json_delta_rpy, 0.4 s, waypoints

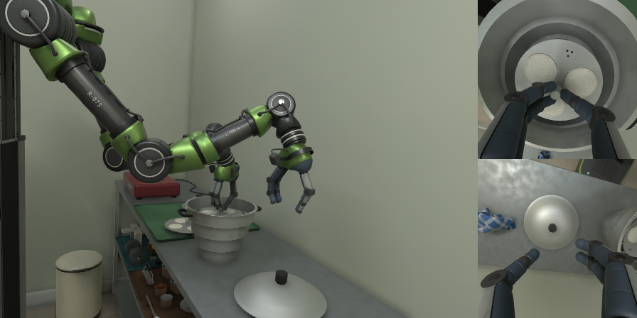R 663 -320 264, -5 8 -100, -48 87 9, 55, tips 0 -37 146, 12 36 147, -12 36 147. L 565 -32 171, -7 -3 -100, 91 41 -8, 4, tips 0 12 144, 12 -9 146, -12 -8 146. Base. Camera 318 -1033 464, 28 95 -13, 96 -27 7

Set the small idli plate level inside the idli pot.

{"right": {"position": {"x": 0.0, "y": 0.1, "z": 0.0}, "thumb": {"thumb_x": 0.0, "thumb_y": -0.3, "thumb_z": 0.0}, "index": {"index_x": 0.0, "index_y": 0.0, "index_z": -0.4}, "middle": {"middle_x": 0.0, "middle_y": 0.0, "middle_z": -0.4}}, "left": {"position": {"x": -0.4, "y": -0.1, "z": -81.6}, "rotation": {"roll": -0.1, "pitch": -0.1, "yaw": 0.0}, "grip": 0.00, "thumb": {"thumb_x": 0.0, "thumb_y": -8.4, "thumb_z": -3.5}, "index": {"index_x": 0.0, "index_y": 8.8, "index_z": -3.8}, "middle": {"middle_x": 0.0, "middle_y": 5.4, "middle_z": -2.2}}, "base": {"forward": 0.1, "left": -0.1, "turn_left": 0.0}}
